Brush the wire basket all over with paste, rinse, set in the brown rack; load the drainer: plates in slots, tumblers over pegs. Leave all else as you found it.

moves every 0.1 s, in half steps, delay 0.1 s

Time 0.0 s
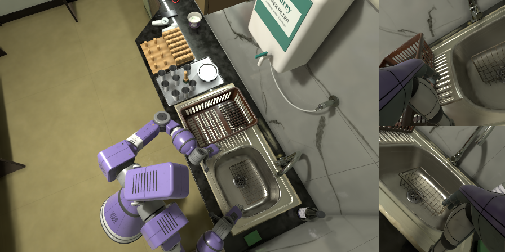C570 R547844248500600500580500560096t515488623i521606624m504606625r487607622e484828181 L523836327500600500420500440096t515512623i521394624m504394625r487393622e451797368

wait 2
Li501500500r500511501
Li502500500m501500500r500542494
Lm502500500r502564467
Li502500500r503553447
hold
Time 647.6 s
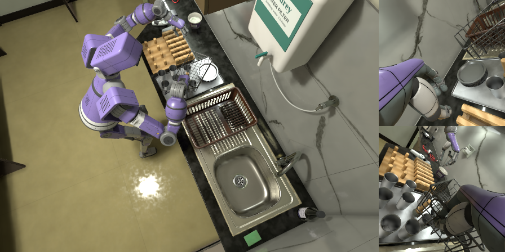C570 R481800429515598513511485598000t519548622i524554627m505540620r490544555e458813355 L475801528517598495406517529029t515475625i524431626m506431625r490460566e380793543

B502530500
B501529500
B501527500
B501526500
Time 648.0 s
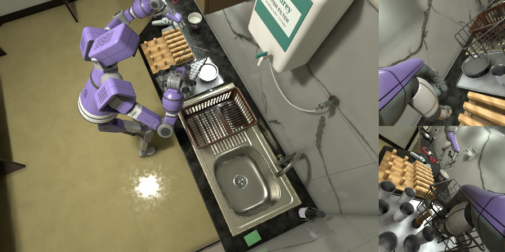C570 R477800441515598513511485598000t519548622i524554627m505540620r490544555e454813367 L470801540517598495406518529029t515475625i524431626m506431625r490460566e375793555

B502524500
B502522500
B501521500
B501519500
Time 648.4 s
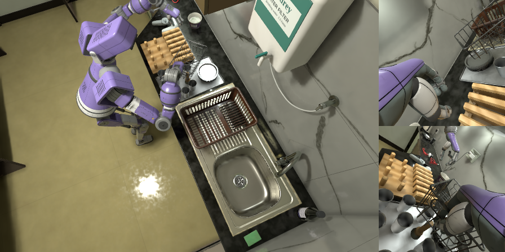C570 R474801451515598513511485598000t519548622i524554627m505540620r490544555e450813376 L467801549517598495406517529029t515475625i524431626m506431625r490460566e372793564

B501517500
B501515500
B501514500
B501512500
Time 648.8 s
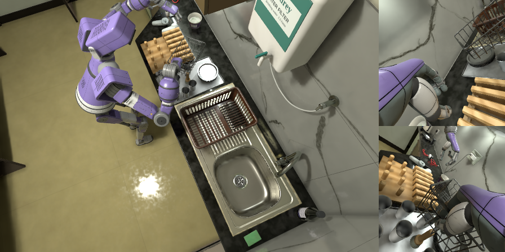C570 R471801457515598513511485598000t519548622i524554627m505540620r490544555e448813383 L465801556517598495406517529029t515475625i524431626m506431625r490460566e370793570

B500509500
B500507500
B500505500
B500503500
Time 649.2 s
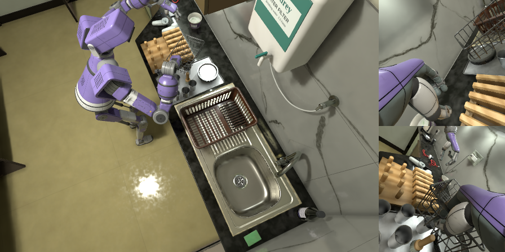C570 R470800460515598513511485598000t519548622i524554627m505540620r490544555e447813386 L464801559517598495406518529029t515475625i524431626m506431625r490460566e368793574

hold
hold
hold
R508500483502506500500 Lt500499500i500501500m500501500
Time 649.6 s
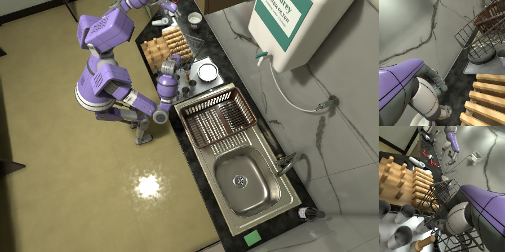C570 R470800460515598513511485598000t519548622i524554627m505540620r490544555e447813386 L464801559517598495406517529029t515475625i524431626m506431625r490460566e368793574

R518500464502514500500
R527500438504522498500
R534502419504528498500
R539502409504532498500e459504443 L501502496
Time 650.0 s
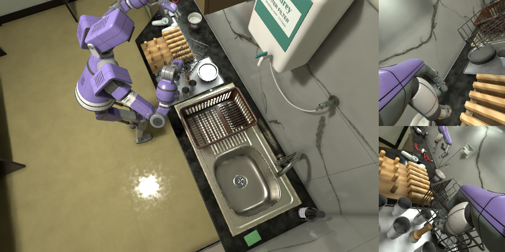C570 R476801448517598512525483595000t519548622i524554627m505540620r490544555e441813376 L464801559517598495406518529027t515474625i524432626m506432625r490460566e368793574

R541500408504532498500e458504451 L507506489
R541498408502532498500e460502457 L520518469500502500500
R541496406502532498500e465498462 L536528445500504498500
R541498406502532500500e470500469 L547540426500506498500
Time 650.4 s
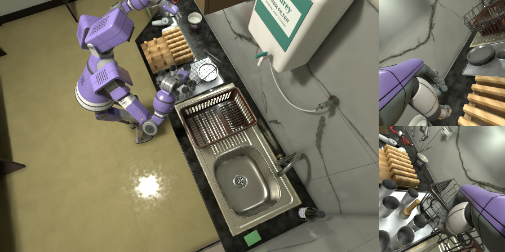C570 R484801428520597510547482587000t519548622i524554627m505540620r490544555e433813367 L468805552517598495406518530027t515474625i524432626m506432625r490460566e372795572

R541498408500530500500e475498477 L553544419500506498500
R539498411498530500500e479494480 L554544417500506498500
R538498413498528500500e484492482 L552546417500506498500
R540500413498526502500e490490481 L552546417498506498500
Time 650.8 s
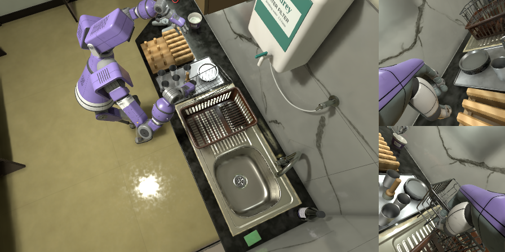C570 R493801408520598504565483574000t519548622i524554627m505540620r490544555e428813362 L479815534518598494408519535027t515474625i524432626m506432625r490460566e383801564

R541500410498526502500e494486483 L553544419498506498500
R541500410497526504500e496482484 L554544417500506498500
R540500414497524504500e500478484 L554544415500506496500
R530502436497518504500e503482488 L554546417500506498500
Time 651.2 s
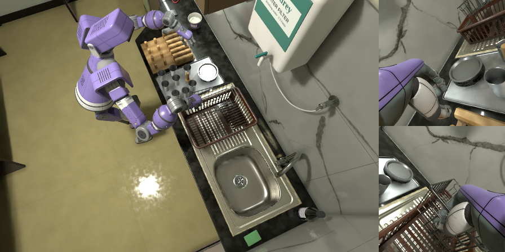C570 R501801389516599499578487561000t519548622i524554627m505540620r490544555e427809358 L491824516519598492410521539027t515474625i524432626m506432625r490460566e394806554

R519502457496512502500 L554548417500506498500
R510498481 L554542417500504496500
L549544421500504496500
R500498500 L539532439500504498500
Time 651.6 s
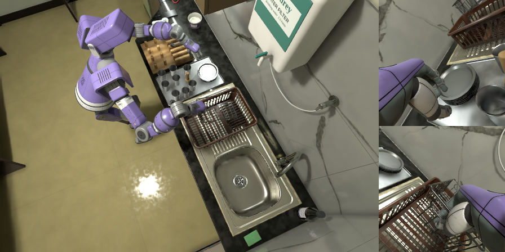C570 R504802383514599497582490557000t519548622i524554627m505540620r490544555e428807357 L502834498520598491412522542027t515474625i524432626m506432625r490460566e405809540

L527522458500504498500
L514512480
hold
hold
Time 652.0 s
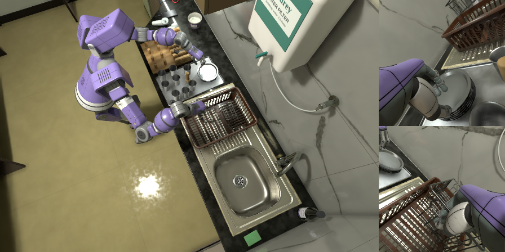C570 R504801383515599497582490557000t519548622i524554627m505540620r490544555e428807357 L506837492520597490413522544027t515474625i524432626m506432625r490460566e408809535

hold
hold
hold
R502510498500498498500
